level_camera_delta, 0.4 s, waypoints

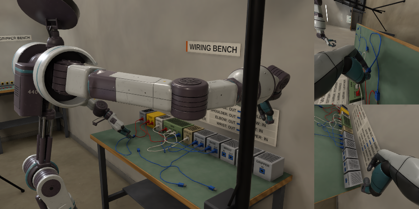R 488 435 1234, 20 98 -1, 4 0 100, 14, tips 24 34 133, 26 83 136, 9 55 93. L -195 688 1738, 62 72 33, -48 2 87, 1, tips 21 -43 153, 24 -74 154, 9 -56 79. Base. Camera 739, 0 27 96, 100 2 0

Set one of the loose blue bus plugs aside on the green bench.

R500500500500500500499t500499500i499499500m500500500 L454499514500447500499t502488496i502511497m500500501
